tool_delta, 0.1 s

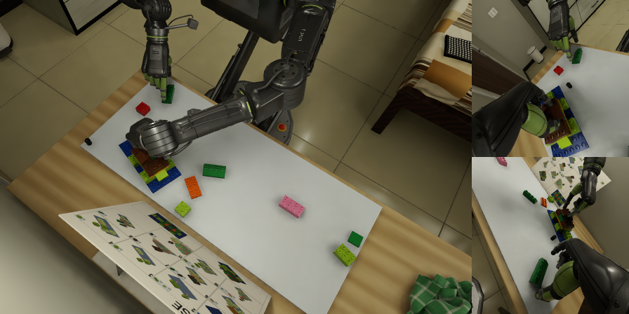R -192 817 676, 0 100 -1, -8 -1 -100, 56, tips 15 -2 124, 15 95 125, 6 44 74, -10 40 66, -22 39 59. L -193 784 438, 0 100 1, 64 0 -77, 16, tips 15 -24 124, 16 -66 125, 7 -45 63, -10 -42 56, -22 -42 51. Base. Camera 877, 3 89 46, 100 -3 0

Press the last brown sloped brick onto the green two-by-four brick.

R500500500500500500501i499500500m500500500r500500500l501500500 L496495502500499502485t501487496i502514496m500500500r500500500l501501501 B500500500
